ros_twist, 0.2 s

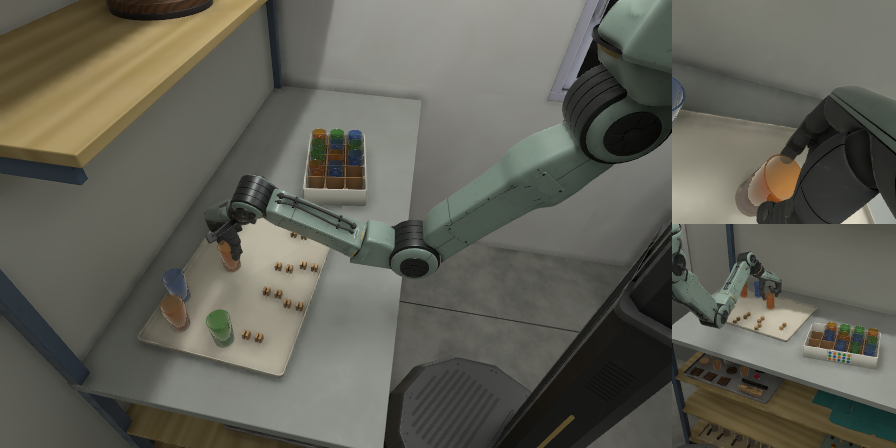R 662 362 78, 2 1 -100, 100 -5 2, 29, tips 20 22 149, 20 89 150, 8 52 89, -13 48 79. Base. Camera -2 673 817, 50 -52 -69, -72 -70 1

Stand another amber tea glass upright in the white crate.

twist: {linear: {x: 0.000, y: 0.001, z: -0.004}, angular: {x: 0.00, y: 0.00, z: 0.00}}
gripper: {position: 0.011}
thumb: {thumb_x: 0.002, thumb_y: 0.030, thumb_z: -0.007}
index: {index_x: 0.003, index_y: -0.031, index_z: -0.006}
middle: {middle_x: 0.000, middle_y: 0.000, middle_z: -0.008}
ring: {ring_x: 0.000, ring_y: -0.003, ring_z: -0.007}
cmd_vel: {linear: {x: 0.000, y: 0.000}, angular: {z: 0.00}}
